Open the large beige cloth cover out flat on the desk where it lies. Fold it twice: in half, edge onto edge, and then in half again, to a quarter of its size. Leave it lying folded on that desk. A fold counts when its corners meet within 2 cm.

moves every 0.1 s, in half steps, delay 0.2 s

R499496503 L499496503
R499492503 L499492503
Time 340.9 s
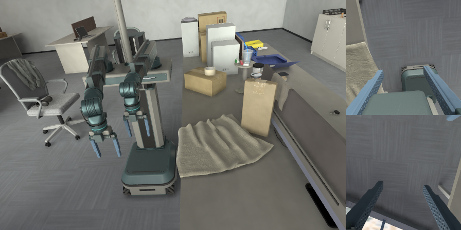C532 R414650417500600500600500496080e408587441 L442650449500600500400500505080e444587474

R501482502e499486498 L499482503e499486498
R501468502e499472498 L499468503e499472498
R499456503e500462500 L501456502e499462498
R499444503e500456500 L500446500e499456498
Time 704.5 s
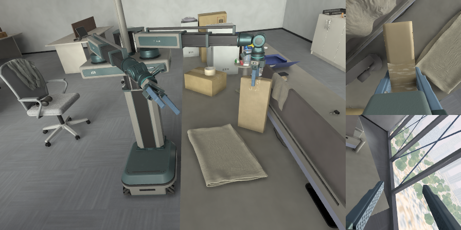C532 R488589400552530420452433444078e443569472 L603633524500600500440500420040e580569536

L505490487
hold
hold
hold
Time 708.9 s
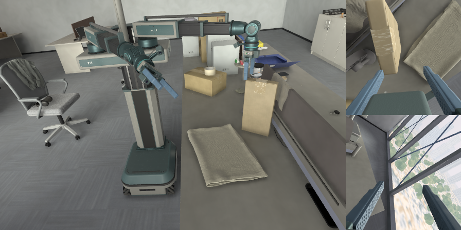C532 R488572400552530420452433444078e443553472 L587616517500600500440500420080e568553531

L400496502500508500500
L400496502500508500500
L400496502500508500500
L398496501498508501500
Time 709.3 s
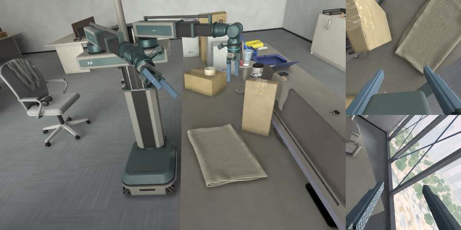C532 R488572400552530420452433444078e443553472 L566616517501600500435501424080e547553532

L400496500499508503500
L400496502501506502500
L404496501500506500500
L411496502500508500500
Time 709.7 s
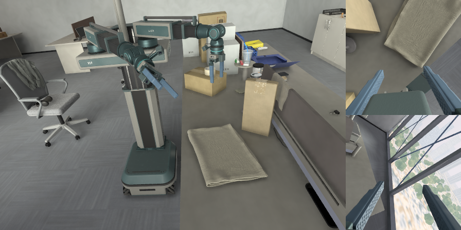C532 R488572400552530420452433444078e443553472 L547616516500600500431500428080e527553533

L425496502
L444496501498504501500
L463498501
L481498502
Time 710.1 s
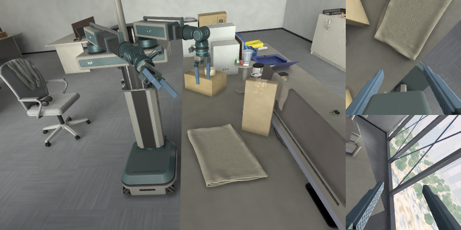C532 R488572400552530420452433444078e443553472 L526616516500600501428501431080e510553535

hold
hold
hold
hold
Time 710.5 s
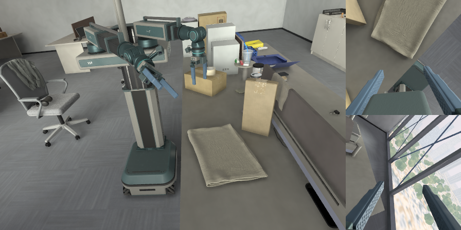C532 R488572400552530420452433444078e443553472 L523616516500600500427500432080e506553535

hold
hold
hold
hold
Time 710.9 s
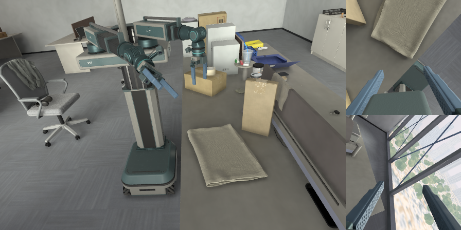C532 R488572400552530420452433444078e443553472 L523616516500600500427500432080e506553535

hold
hold
hold
hold
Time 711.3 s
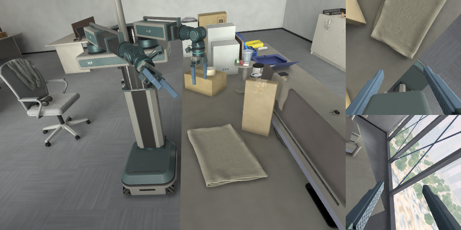C532 R488572400552530420452433444078e443553472 L523616516500600500427500432080e507553535

done
